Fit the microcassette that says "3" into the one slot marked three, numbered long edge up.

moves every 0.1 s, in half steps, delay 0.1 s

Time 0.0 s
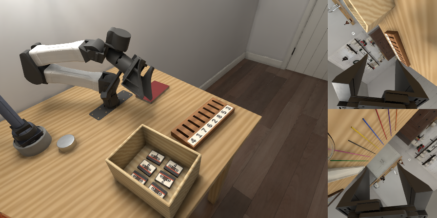C542 R388597238571551453570444545075 L478597360572540443524563574075

hold
L499498498502500503500
L499494496506498508483
L500486490513494518500
L499478481521492529500
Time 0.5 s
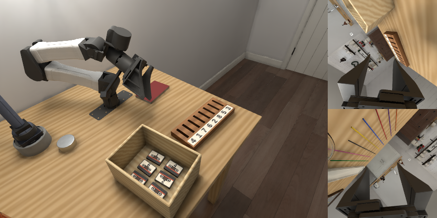C542 R388597238571551453570444545075 L478597360570544444521562576058

L499472468527488540500
L499468458533482548500
L499470446532476556500
L500472433523472558500
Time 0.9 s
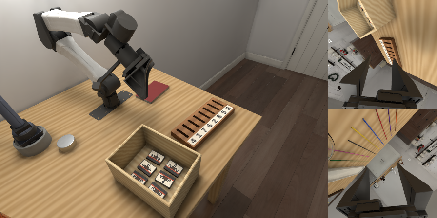C542 R388597238571551453570444545075 L477591353556573461498549587058

L496482418513466558500
L495492402506460555500
L493506393501456552500
L493520390499452548500
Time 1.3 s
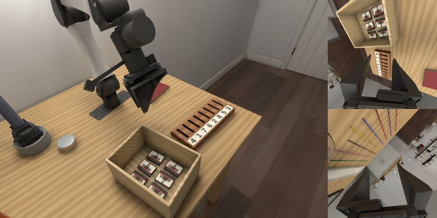C542 R388597238571551453570444545075 L476587336530593476460534585058

L492530399497454547500
L493534413497460542500
L496530434496470535500
L500522453496480525500
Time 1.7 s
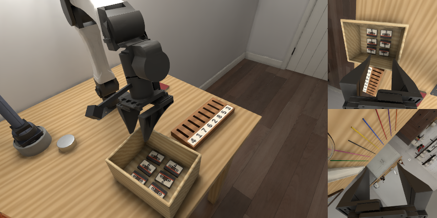C542 R388597238571551453570444545075 L474593317506598480429518568058

L500514470496488515500
hold
L502502493
hold
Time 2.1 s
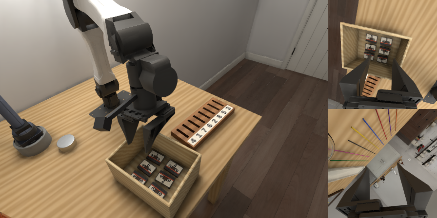C542 R388597238571551453570444545075 L474595312499598478422513562058

hold
L498508494501500502500
L496518491504500502500
L492532486510500503500
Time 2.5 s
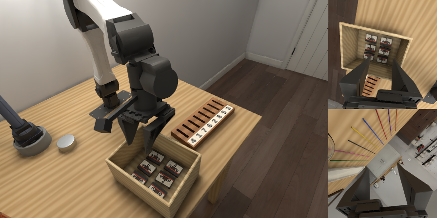C542 R388597238571551453570444545075 L474596312498598479422511562058

L489544481515502504500
L485556476518502504500
L485560474518502504500
L486564478516500505500
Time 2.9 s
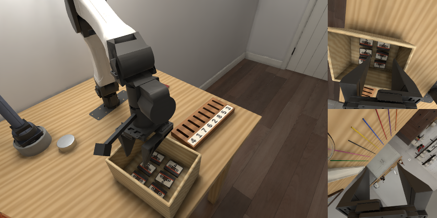C542 R388597238571551453570444545075 L471605308495599490423503564058

L489566486511500504500
L494562495507500502500
L498556501
L501546502
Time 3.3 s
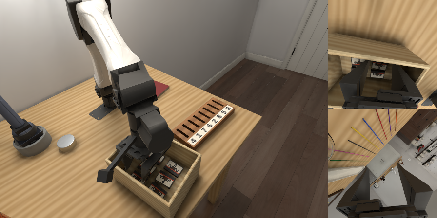C542 R388597238571551453570444544075 L470617306493600496423497564058

L497536502
L497526500
L501518502
L503514500
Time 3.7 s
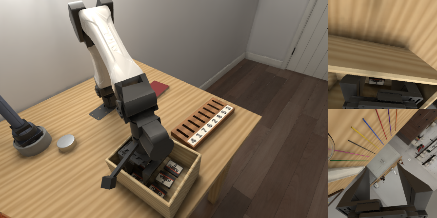C542 R388597238571551453570444545075 L470623306493600496423497564058

hold
L498506501503500500495
hold
hold
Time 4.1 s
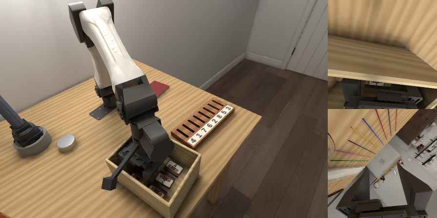C542 R388597238571551453570444545075 L469623306493600497423496564053

L501506502500500500495
hold
L498506501502502499495
hold
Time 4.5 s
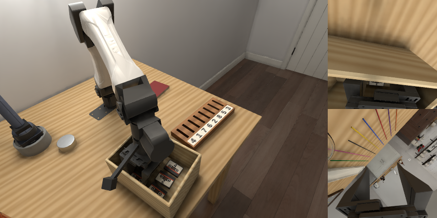C542 R388597238571551453570444545075 L470623306493600496423497564049

hold
L501506502
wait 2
L506492501500500500500
L510476500
L507458500499500498500
L507444500498500497500
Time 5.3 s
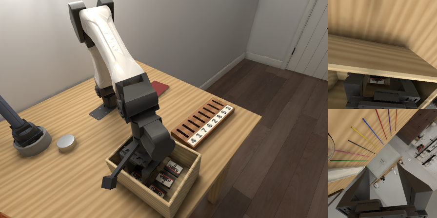C542 R388597238571551453570444545075 L470621306492600497423496564049

L508426501492500493500
L513414500487500492500
L518402507482506489500
L525400517479516485500
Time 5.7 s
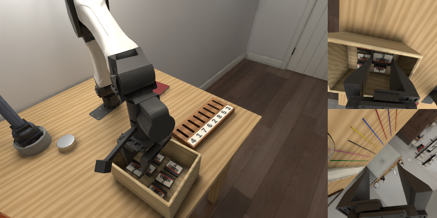C542 R388597238571551453570444545075 L472607306496600491423503564049

L532410533480536480500
L540426547485552476500
L547446557492568469500
L554462559496576461500
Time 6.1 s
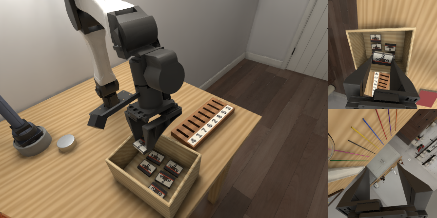C542 R388597238571551453570444545075 L479591313506598479445521581049

L554480562502578459500
L554492562506578458500
L553500565513578460500
L557506567520578463500
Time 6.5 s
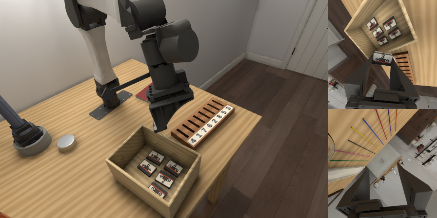C542 R388597238571551453570444545075 L490588325520594474501526596049

L560514565527580470500
L558522562533580481500
L556530558537580490500
L553536558539580496500
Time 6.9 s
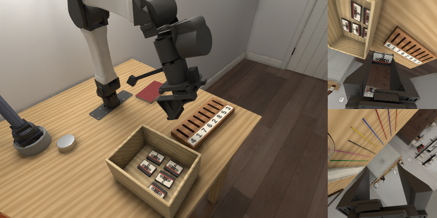C542 R388597238571551453570444545075 L501591338524595480556504583049

L551546559541580505500
L553554558540578513500
L552560553536574518500
L546562548531568522500
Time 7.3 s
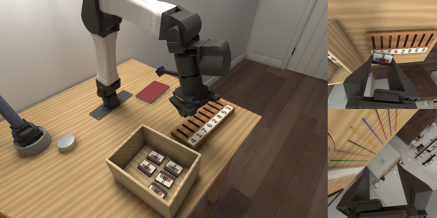C542 R388597238571551453570444545075 L511601349513599496591490541049

L536560538525554524500
L526552525518536521500
L516538515511520514500
L509524508507508510500
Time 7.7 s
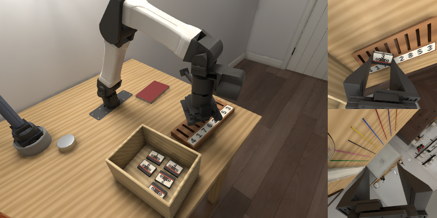C542 R388597238571551453570444545075 L518612356498600509600501507049

L505512504
hold
hold
L500508503
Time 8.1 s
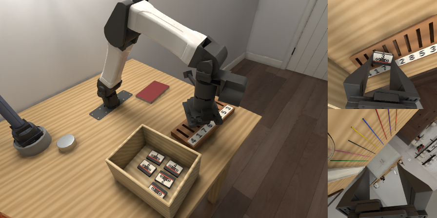C542 R388597238571551453570444545075 L518614356496599511600504506049

L500516503
L499522506501502502500
L499522506
L500520503
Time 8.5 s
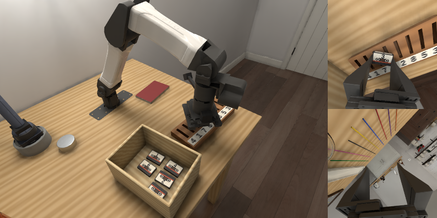C542 R388597238571551453570444545075 L518617356496599511600504505049

L501516502500502500517
hold
hold
L500504503
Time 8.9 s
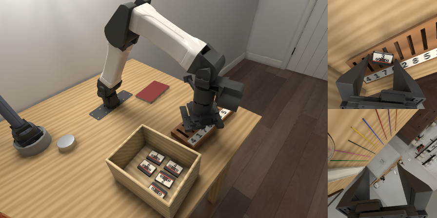C542 R388597238571551453570444545075 L518619356496599511600503504066

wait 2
L501494502
L501482502499496498500
L504474499495480494500
L506470498492462486500
L504474499487436480500
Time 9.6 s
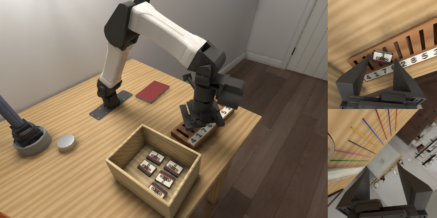C542 R388597238571551453570444545075 L518616357496599510600503509066

L500478500483416478500
L498484501476400478500
L498488501473396480500
L496490501469394485500
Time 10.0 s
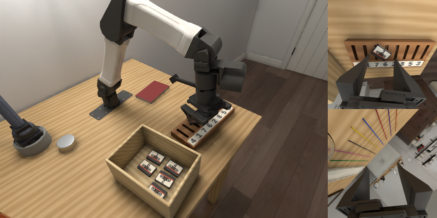C542 R388597238571551453570444544075 L519612356508600501581493559066

L497492500470394490500
L497492500470392497500
L496494498471394504500
L494496499472396513500
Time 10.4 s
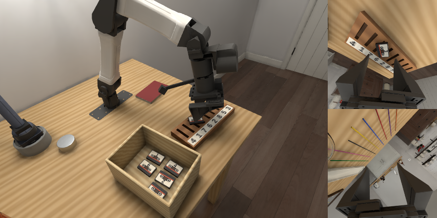C542 R388597238571551453570444545075 L518611357519598491519505598066

L494500499474394522500
L496502498474394529500
L495506496476396535500
L495508496479398538500
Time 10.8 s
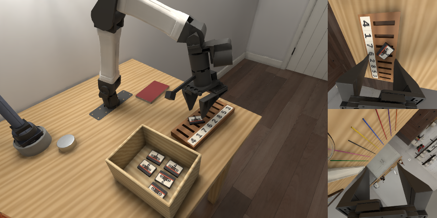C542 R388597238571551453570444544075 L517611356515598486447520583066

L496510498478400541500
L499508498474406539500
L502508499465416533500
L501514502450438527500
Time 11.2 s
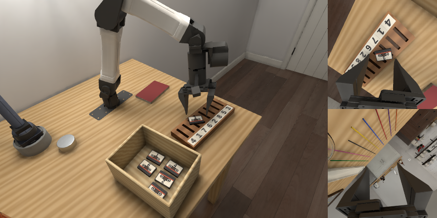C542 R388597238571551453570444545075 L517612355502597475404509526066

L501516504438460516500
L502510506439480505500
L499504506452492499500
L498502504472498499500
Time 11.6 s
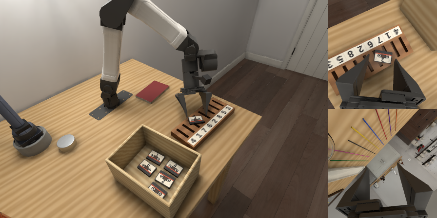C542 R388597238571551453570444544075 L518615356503581442400499494066

hold
hold
L494506499500500500492
L494510499
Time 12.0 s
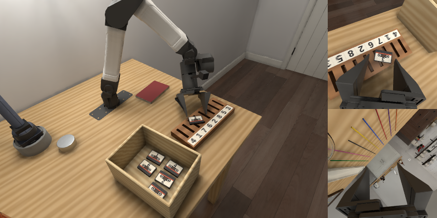C542 R388597238571551453570444545075 L518615357504574433400499493066

L494516499
L494516499
L496516501
L497512500500500500500
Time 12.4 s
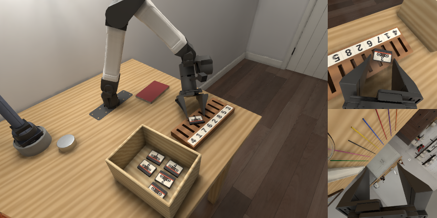C542 R388597238571551453570444545075 L517617356505574433400500493058

hold
hold
hold
L499504498498500501492
hold
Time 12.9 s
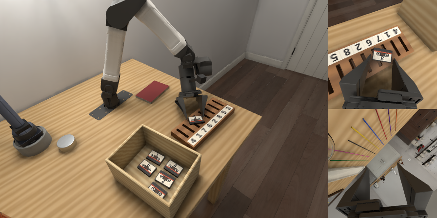C542 R388597238571551453570444545075 L517618356505574433400500493058

hold
L497502500501500502492
hold
hold
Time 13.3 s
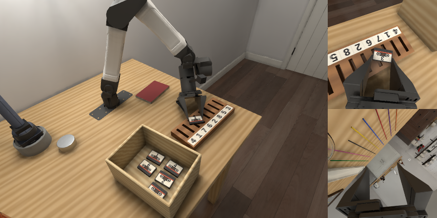C542 R388597238571551453570444545075 L517618356505574432400500493049

hold
L499502498500500500492
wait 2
L500492500503502500500
L503480500504504499500
L506472505514510499500
L511470512526518501500
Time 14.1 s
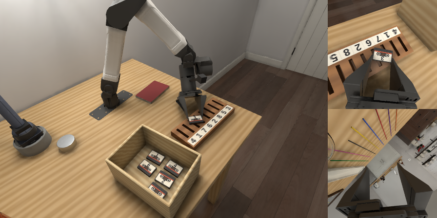C542 R388597238571551453570444545075 L517617356504574433400499494049

L521470522542530499500
L530476530552538499500
L531484535559542496500
L529490536561544495500
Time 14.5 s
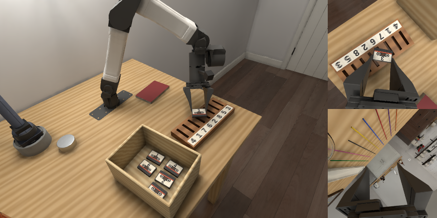C542 R388597238571551453570444544075 L521611360494589454401499512049

L532490536562546489500
L539490536561546485500
L543490535561544478500
L548492534558544474500
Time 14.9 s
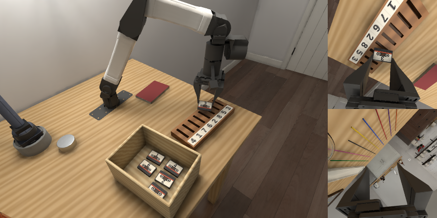C542 R388597238571551453570444545075 L527609368493600498409494541049

L548492531555544469500
L547494530552544466500
L542496526547540465500
L534498522539536469500
